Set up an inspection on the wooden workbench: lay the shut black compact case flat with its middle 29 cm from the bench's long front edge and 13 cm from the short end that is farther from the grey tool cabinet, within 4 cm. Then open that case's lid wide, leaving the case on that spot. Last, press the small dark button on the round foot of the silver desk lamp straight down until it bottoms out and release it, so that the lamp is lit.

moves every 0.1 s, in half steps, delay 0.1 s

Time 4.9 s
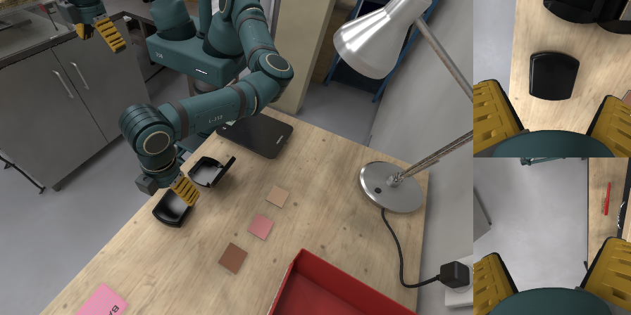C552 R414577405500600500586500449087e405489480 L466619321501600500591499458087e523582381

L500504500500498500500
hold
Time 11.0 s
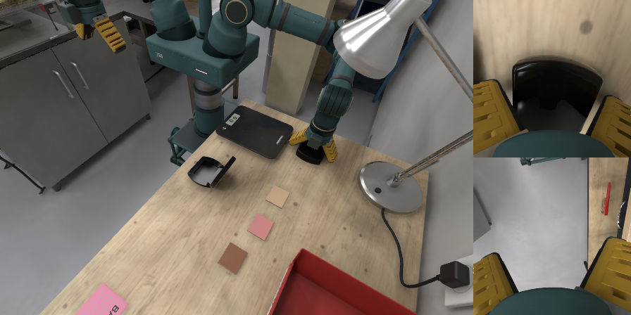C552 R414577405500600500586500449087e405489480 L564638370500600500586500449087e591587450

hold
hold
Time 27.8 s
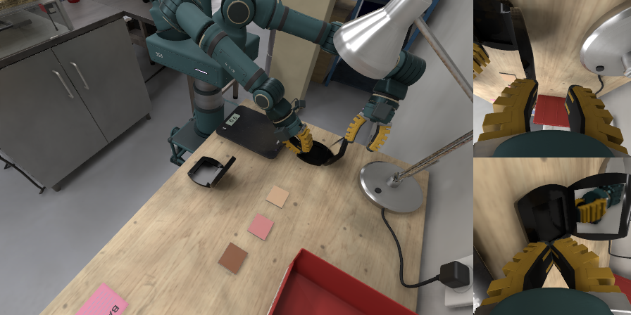C552 R555631368561571464561429464000e464564433 L589613356469581450585500448031e592593463

R450452517500500500540 L508528428506506494485e488492418
R436448522500500500533 L497534426509508493500e482492413
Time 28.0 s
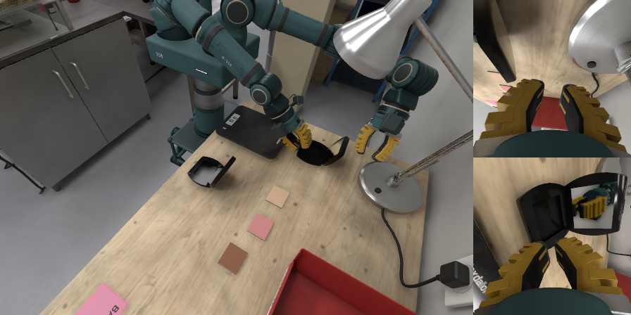C552 R551627369561571464560429464021e461559432 L591615348469582452585501447017e591592455

R430450524500500500530 L498536429511508493491e478488412
R427452524 L508536444517506487500e477478417
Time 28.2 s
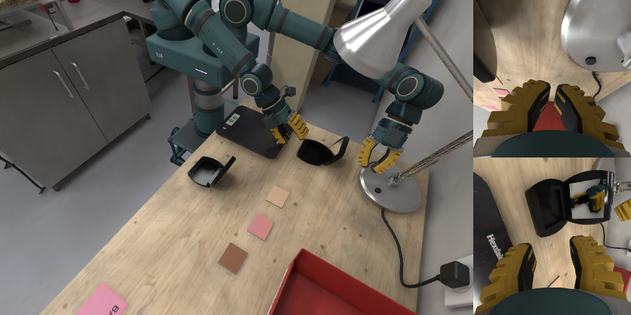C552 R544622372561570464560429464050e456549432 L591619340469584456583501444003e589591446

R427450524502500501527 L517530464524506479500e477470426
R426448526 L524522484528506477500
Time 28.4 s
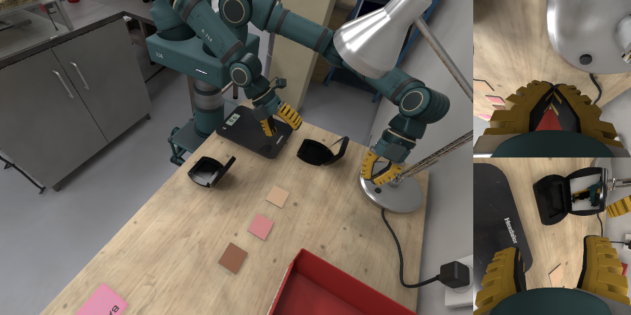C552 R536616374561570463560429464071e450539433 L592622335473589463581501442000e587589437

R435454524 L525518496529504478500
R459472515 L528518500529504478500
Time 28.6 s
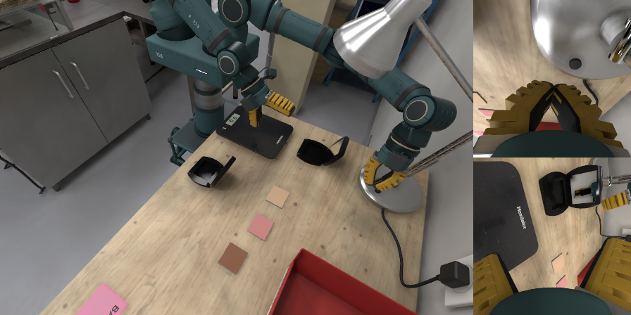C552 R528611377561570463560429463087e443531435 L595625334479594473580500440000e584585430

R485490505 L528518500530504476500
L528518500530504476500
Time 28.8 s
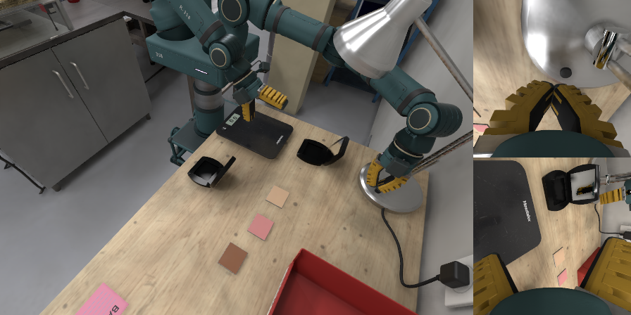C552 R525608378561571464560429463087e439527437 L598626334487598484579501439000e582582424

L526516499527504479500
L516508500517504487500
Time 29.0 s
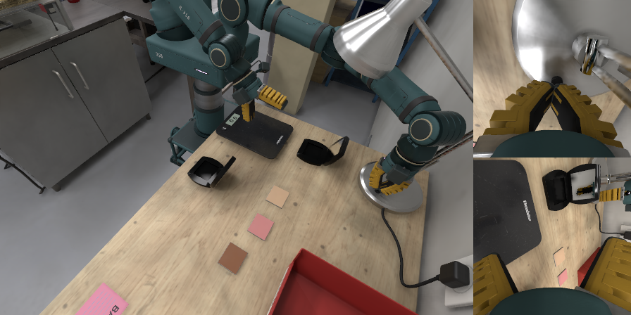C552 R525609378561571464560429463087e438527437 L600628334495600495578501438000e578579418

L506502501
L502500501501500498500
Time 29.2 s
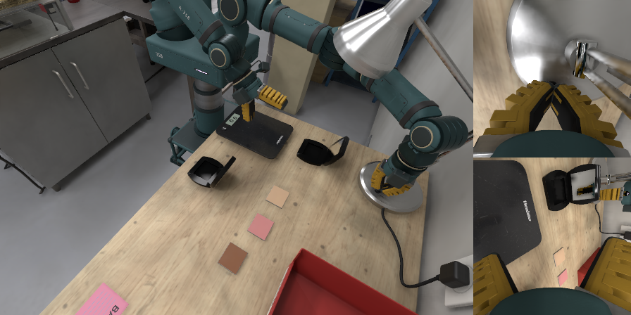C552 R525608378561571464560429463087e438527436 L602629334499600500577501437000e575578414

hold
hold
